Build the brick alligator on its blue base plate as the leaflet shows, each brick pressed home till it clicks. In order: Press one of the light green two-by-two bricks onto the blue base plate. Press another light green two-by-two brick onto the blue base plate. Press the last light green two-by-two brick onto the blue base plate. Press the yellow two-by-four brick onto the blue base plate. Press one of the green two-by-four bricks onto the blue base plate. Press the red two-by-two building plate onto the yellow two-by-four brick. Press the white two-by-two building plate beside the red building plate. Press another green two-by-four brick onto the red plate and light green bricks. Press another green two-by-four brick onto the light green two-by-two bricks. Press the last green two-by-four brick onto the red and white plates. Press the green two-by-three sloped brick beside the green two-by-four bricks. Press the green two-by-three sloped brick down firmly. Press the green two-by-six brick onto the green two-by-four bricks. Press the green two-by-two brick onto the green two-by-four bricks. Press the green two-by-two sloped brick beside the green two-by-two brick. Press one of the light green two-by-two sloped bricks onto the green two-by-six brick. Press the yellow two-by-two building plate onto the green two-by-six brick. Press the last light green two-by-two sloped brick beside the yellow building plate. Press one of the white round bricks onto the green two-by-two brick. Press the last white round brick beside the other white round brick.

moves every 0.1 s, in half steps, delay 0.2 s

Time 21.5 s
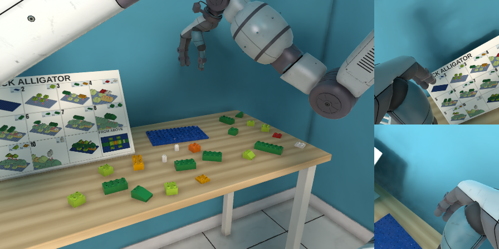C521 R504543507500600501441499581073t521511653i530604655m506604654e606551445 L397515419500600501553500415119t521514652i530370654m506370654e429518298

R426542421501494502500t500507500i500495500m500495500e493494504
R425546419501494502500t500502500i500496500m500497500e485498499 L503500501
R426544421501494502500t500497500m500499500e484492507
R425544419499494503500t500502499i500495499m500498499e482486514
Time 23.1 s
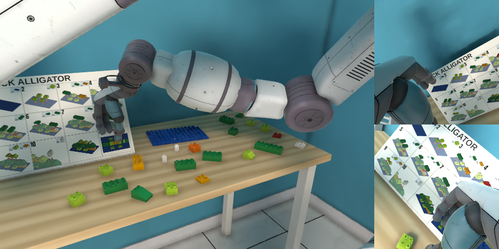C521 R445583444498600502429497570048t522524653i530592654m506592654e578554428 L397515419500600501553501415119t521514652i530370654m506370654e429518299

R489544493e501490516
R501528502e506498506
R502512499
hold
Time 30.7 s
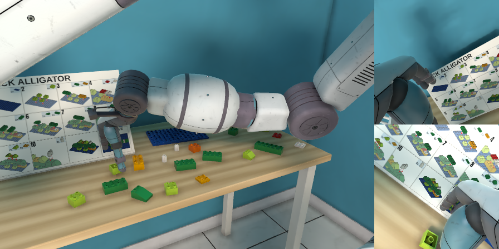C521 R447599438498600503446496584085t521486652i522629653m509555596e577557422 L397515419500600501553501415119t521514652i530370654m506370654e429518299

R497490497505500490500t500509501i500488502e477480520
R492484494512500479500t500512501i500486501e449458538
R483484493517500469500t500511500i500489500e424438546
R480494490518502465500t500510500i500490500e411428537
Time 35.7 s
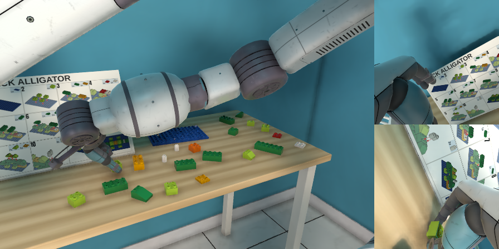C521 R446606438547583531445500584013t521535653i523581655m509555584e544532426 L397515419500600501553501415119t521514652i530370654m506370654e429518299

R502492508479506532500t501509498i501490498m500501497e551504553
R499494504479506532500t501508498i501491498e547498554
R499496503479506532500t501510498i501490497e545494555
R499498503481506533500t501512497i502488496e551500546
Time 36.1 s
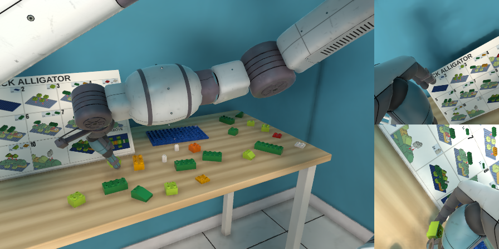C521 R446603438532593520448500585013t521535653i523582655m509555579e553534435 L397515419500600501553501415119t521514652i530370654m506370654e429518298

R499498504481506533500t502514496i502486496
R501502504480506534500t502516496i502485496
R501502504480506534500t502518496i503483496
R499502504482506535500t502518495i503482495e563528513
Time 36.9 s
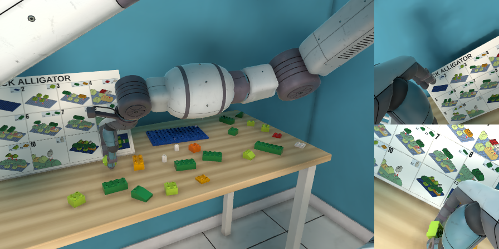C521 R443603439485599493456500590013t522535653i523581655m509556578e575540446 L397515419500600501553501415119t521514652i530370654m506370654e429518298

R501508502485508537500
R503510501485506537500
R503510501485506537500
R503510501487506538500
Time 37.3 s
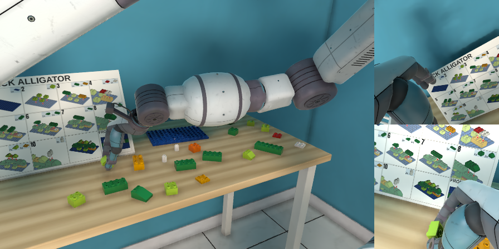C521 R442603438464592484460500592013t522535653i523581655m509556578e587546445 L397515419500600501553501415119t521514652i530370654m506370654e429518298

R503512501487506538500e550536465
R503514501487506538500e547538457
R503514503487506538500e543542446
R504520499487506532500e533540441
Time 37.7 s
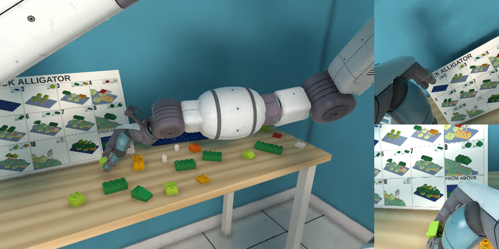C521 R442605438439576476464500593013t522535653i523581655m509556578e598554439 L397515419500600501553501415119t521514652i530370654m506370654e429518299

R502522499492504521500e520530451
R499518498497502511500t502515496i502484496
R502518499499502504500t502513497i502486496
Rt502508498i501492498
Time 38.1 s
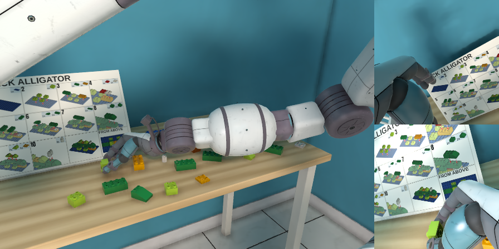C521 R442607439424559473467500594013t522535653i523581655m509556578e605560430 L397515419500600501553501415119t521514652i530370654m506370654e429518299

R500504500
Rt501510498i501489498
Rt500509498i501490498
Rt500511498i501488497
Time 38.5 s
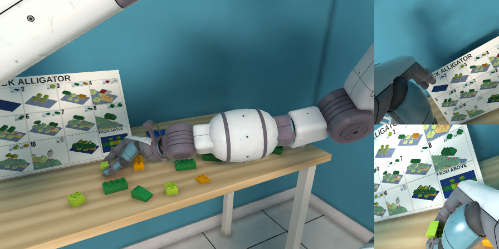C521 R442609438422557474468500595014t523535653i523582655m509556578e605562427 L397515419500600501553501415119t521514652i530370654m506370654e429518299

Rt500505499i501494499
Rt501500500i501500500
Rt500499500i500501500
Ri500501500
Rt500499500
Rt500499500i500501500
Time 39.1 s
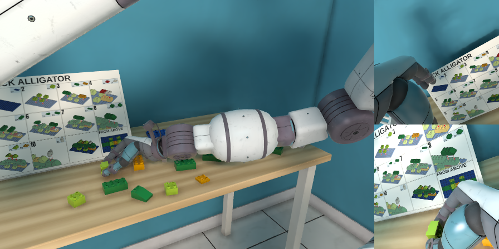C521 R442610438422557474468500595015t523534653i523583655m509556578e605562427 L397515419500600501553501415119t521514652i530370654m506370654e429518299

Rt500495500i499505500m500500501
Rt499491500i498509499m500499507
Rm500498509
Rm500498509
Ri500501500m500500507
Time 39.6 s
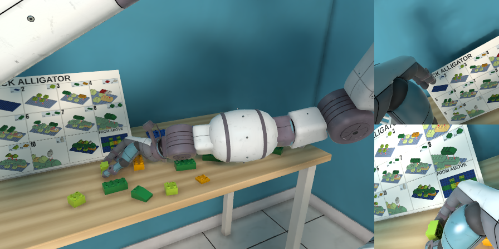C521 R442610438422557474468500595021t523530653i523587655m509555579e605562427 L397515419500600501553501415119t521514652i530370654m506370654e429518299

Rm500501505
hold
hold
R503498501
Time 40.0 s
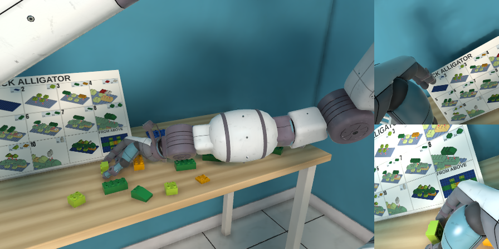C521 R442610438422557474468500595029t522524653i522593655m509554591e605562427 L397515419500600501553501415119t521514652i530370654m506370654e429518299

R504498501
R509492503
R519486506
R529478512
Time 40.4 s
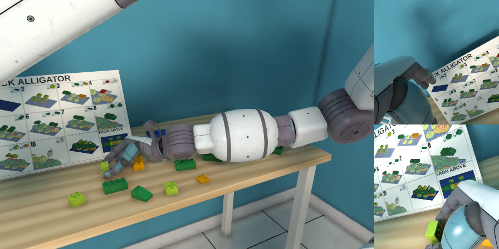C521 R442609439422557474468500595029t522524653i522593655m509554592e606562427 L397515419500600501553501415119t521514652i530370654m506370654e429518299

R540472514e543488528
R533470510502500493500
R509474503506500479500m500500501
R488480496510498467500
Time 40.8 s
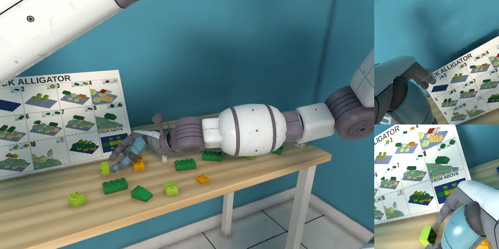C521 R449604441423558474468500595029t522524653i522593655m509554592e612561431 L397515419500600501553501415119t521514652i530370654m506370654e429518299

R479482494513498462500e439460552
R479482492513500462500e432462543
R480480492513500462500
R483480493512500460500
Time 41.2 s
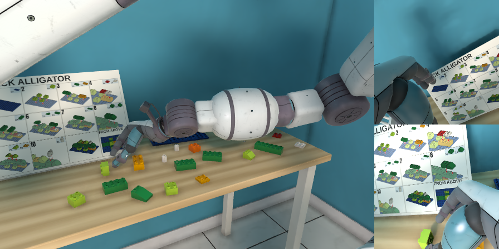C521 R448601441437575479468500595029t522524653i522593655m509554593e606555440 L397515419500600501553501415119t521514652i530370654m506370654e429518299

R483480493512498460500
R480482492513498462500e418464512
R479484494513500462500e416462506
R479482494513500462500e414462501
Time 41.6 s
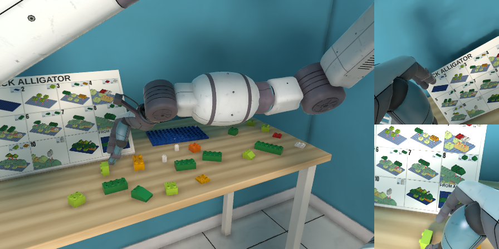C521 R445598440459590486467500595029t522524653i522593655m509554593e592548445 L397515419500600501553501415119t521514652i530370654m506370654e429518299

R481484494513500462500e414462494
R481484494513500462500
R481484494513500462500e410454489
R485486494509500470500e427454496
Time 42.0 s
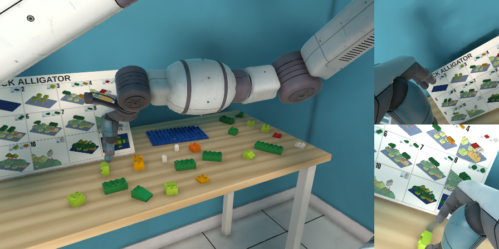C521 R443595439483598495467500595029t522524653i522593655m509554593e575541445 L397515419500600501553500415119t521514652i530370654m506370654e429518299

hold
R498498501
R500500500500500500500
R500498500
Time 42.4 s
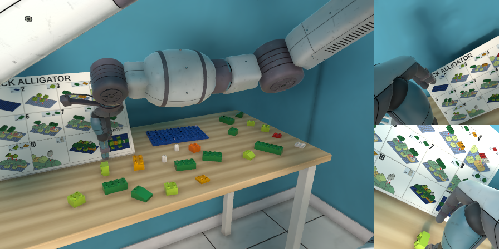C521 R441593438500600500467500595029t522524653i522593655m509554593e561533444 L397515419500600501553501415119t521514652i530370654m506370654e429518299

hold
hold
hold
hold
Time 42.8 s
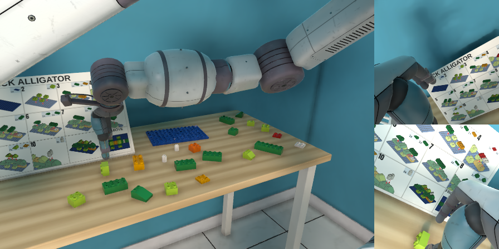C521 R441593438500600500467500595029t522524653i522593655m509554593e561533444 L397515419500600501553501415119t521514652i530370654m506370654e429518299

hold
R490492495504500488500e465472501
R479488492507500477500e429446494
R468494492511500469500e407440472
R468512492513500464500e406456444
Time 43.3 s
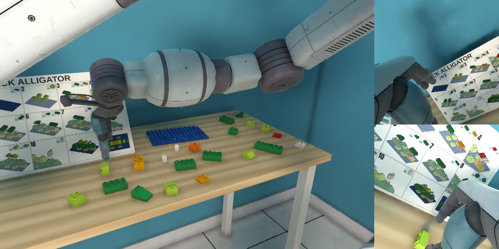C521 R441593438502600501467500595029t522524653i522593655m509554593e559532444 L397515419500600501553501415119t521514652i530370654m506370654e429518299

R473526490513500462500e407468427
R479530492513500464500
R487530498512500471500
R493530498508500480500
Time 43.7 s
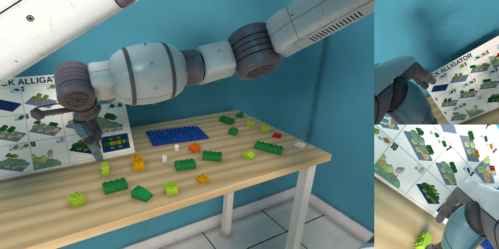C521 R436595436527596509467501595029t522524653i522593655m509554593e540522434 L397515419500600501553500415119t521514652i530370654m506370654e429518299

R500520500505500490500
R500510500
hold
hold
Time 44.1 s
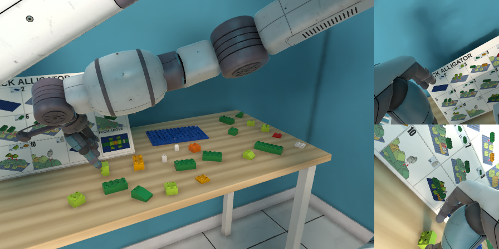C521 R434600436542590514468500595029t522524653i522593655m509554593e530519422 L397515419500600501553501415119t521514652i530370654m506370654e429518299

hold
hold
R504512499500498500500
R511522501
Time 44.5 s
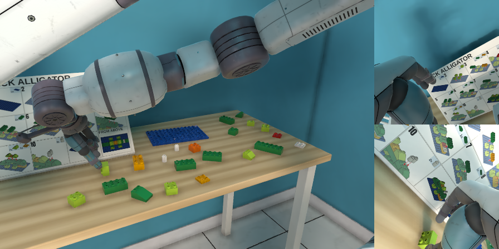C521 R434600436541590514468500595029t522524653i522593655m509554593e530519422 L397515419500600501553501415119t521514652i530370654m506370654e429518299

R516530503
R515528506
R510526505
R509522501
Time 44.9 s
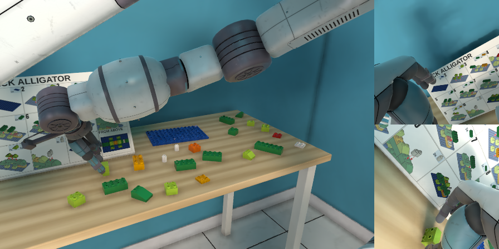C521 R437605437541590515467500594029t522524653i522593655m509554593e532521422 L397515419500600501553501415119t521514652i530370654m506370654e429518299

R506514500
R504508501
R501504502
hold
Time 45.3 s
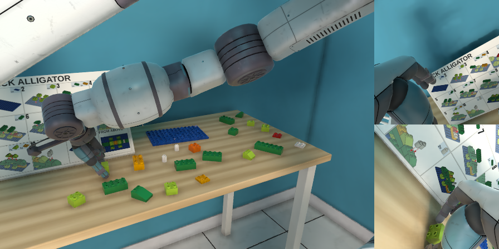C521 R438609437541590515467500594029t522524653i522593655m509554593e533523421 L397515419500600501553501415119t521514652i530370654m506370654e429518299

hold
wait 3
R501498502
hold
hold
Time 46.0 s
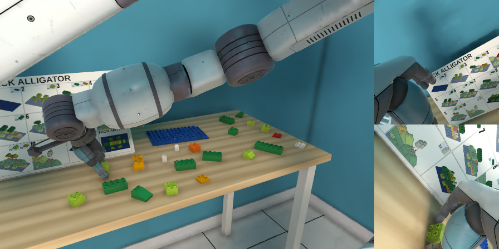C521 R438609437541590515467500594029t522524653i522593655m509554593e533523421 L397515419500600501553501415119t521514652i530370654m506370654e429518299

hold
Rt499502500i500498500
Rt499505500i500495500
Rt500505500
Rt500504500i500495500
Rt500504500i501495500
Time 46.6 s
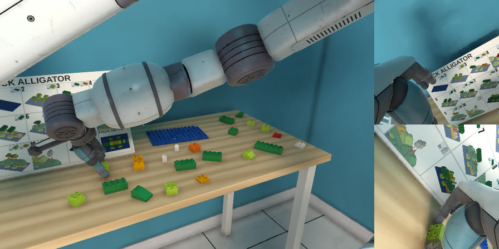C521 R438609437541590515467500594025t521527653i522590655m509554593e533523422 L397515419500600501553501415119t521514652i530370654m506370654e429518299

Rt500504500i501495500
Rt500504500i501495500
Rt500504500i500495500
Rt500504500i500495500
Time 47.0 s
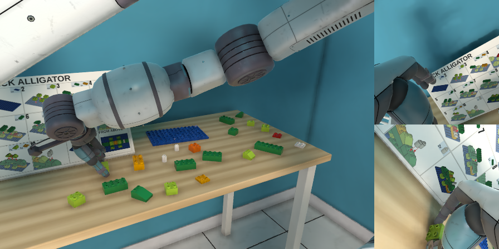C521 R438609437541590515467500594018t521531653i523584655m509554593e533523422 L397515419500600501553501415119t521514652i530370654m506370654e429518299

Rt500503499i500496499m500500499
Rt501510497i502490497m500500497
Rt501516495i502485495m500499496
Rt501517495i502484495m500500496
